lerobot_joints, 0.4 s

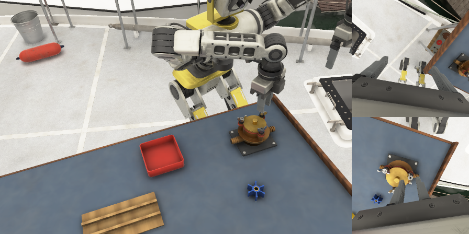R joints 142 32 -124 97 -49 85 37, 417 -157 971, 1 0 -100, -22 98 0, 28. L joints 138 22 -117 74 -47 98 -136, 459 132 1041, 0 0 -100, 0 -100 0, 110. Torso joints 236. Base. Camera 857 -721 1642, -61 34 -72, 55 83 -8
{"right_j1.pos": 142.3, "right_j2.pos": 32.4, "right_j3.pos": -124.1, "right_j4.pos": 97.3, "right_j5.pos": -48.6, "right_j6.pos": 85.4, "right_j7.pos": 37.4, "right_grip.pos": 25, "left_j1.pos": 138.3, "left_j2.pos": 22.0, "left_j3.pos": -117.0, "left_j4.pos": 73.6, "left_j5.pos": -46.7, "left_j6.pos": 98.3, "left_j7.pos": -136.1, "left_grip.pos": 100, "t1.pos": 236.0, "forward.pos": 0.0, "left.pos": 0.0, "turn_left.pos": 0.0}

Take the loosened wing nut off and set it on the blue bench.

{"right_j1.pos": 140.9, "right_j2.pos": 32.9, "right_j3.pos": -125.2, "right_j4.pos": 99.7, "right_j5.pos": -50.1, "right_j6.pos": 82.4, "right_j7.pos": 40.1, "right_grip.pos": 25, "left_j1.pos": 138.3, "left_j2.pos": 22.0, "left_j3.pos": -117.0, "left_j4.pos": 73.5, "left_j5.pos": -46.7, "left_j6.pos": 98.3, "left_j7.pos": -136.1, "left_grip.pos": 100, "t1.pos": 236.0, "forward.pos": -0.1, "left.pos": 0.0, "turn_left.pos": 0.0}
